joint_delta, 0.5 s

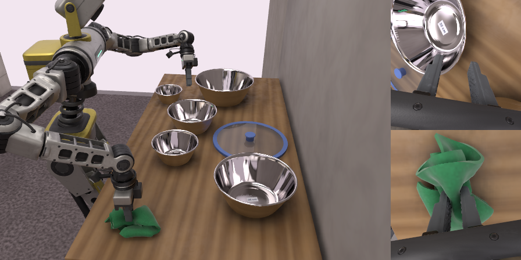R joints 85 106 -116 121 -106 63 -159, 232 -448 43, 0 1 -100, 3 100 1, 14. L joints 40 56 -32 100 -88 89 -145, 439 250 159, 4 -50 -87, -7 86 -50, 35. Torso joints 438. Base. Camera 392 -1164 767, 4 85 -52, 100 -6 0

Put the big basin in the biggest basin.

R490487488493486481518545 B500500500
